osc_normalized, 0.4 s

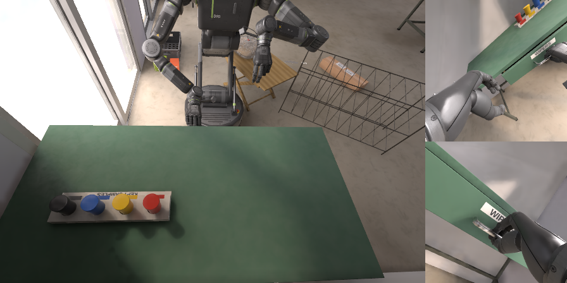R 642 -140 714, 76 0 -65, 65 0 76, 0, tips 16 45 122, 25 48 124, 5 43 121, -10 42 56, -22 42 51. L 463 133 913, 20 -3 -98, -98 8 -20, 36, tips 15 -21 125, 24 -72 125, 6 -72 125, -10 -40 66, -21 -39 60. Base. Camera 1238 -128 1529, -55 7 -83, 3 100 6

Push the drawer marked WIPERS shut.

[0.025, 0.000, 0.000, 0.000, 0.000, 0.000, 1.00, 0.000, 0.000, 0.000, 0.000, 0.000, 0.000, 0.000, 0.000, 0.000, 0.000, 0.000, 0.000, 0.000, 0.000, 0.000, 0.000, 0.000, 0.000, 0.000, 0.000, 0.000, 0.25, 0.000, 0.000, 0.000, 0.000, 0.000, 0.000, 0.000, 0.000, 0.000, 0.000, 0.000, 0.000, 0.000, 0.000, 0.000, 0.000, 0.000, 0.000]
